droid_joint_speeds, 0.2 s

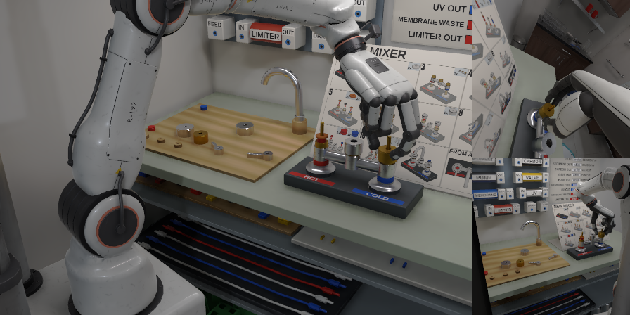R joints 5 16 91 -70 95 74, 601 -195 128, -1 -7 -100, -12 -99 7, 39, tips 19 36 176, 35 95 178, 9 96 178, -14 60 80, -31 59 73. Torso joints 387. Base. Camera -274 -738 587, 59 68 -43, 74 -67 -4

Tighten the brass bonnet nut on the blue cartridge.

[-0.05, -0.11, -0.12, -0.06, 0.19, -0.27, 0.66, 0.004, 0.005, 0.004, -0.008, 0.009, 0.002, 0.000, 0.000, 0.000, 0.000, -0.003, 0.030, 0.001, -0.008, 0.024, 0.000, 0.000, 0.000, 0.00]
